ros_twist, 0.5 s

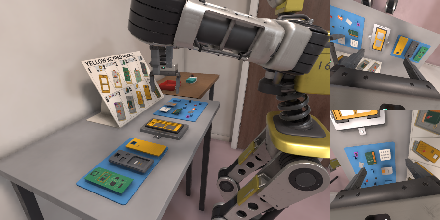R 458 -79 109, 0 0 -100, 100 4 0, 110. L 385 122 253, 0 0 -100, 0 100 0, 110. Base. Camera 157 700 362, 33 -86 -39, -93 -35 -2

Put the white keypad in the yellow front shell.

right_twist: {linear: {x: 0.005, y: 0.008, z: -0.035}, angular: {x: -0.01, y: 0.01, z: -0.18}}
right_gripper: {position: 0.110}
left_twist: {linear: {x: 0.000, y: 0.000, z: 0.000}, angular: {x: 0.00, y: 0.00, z: 0.00}}
left_gripper: {position: 0.110}
cmd_vel: {linear: {x: 0.000, y: 0.000}, angular: {z: 0.000}}
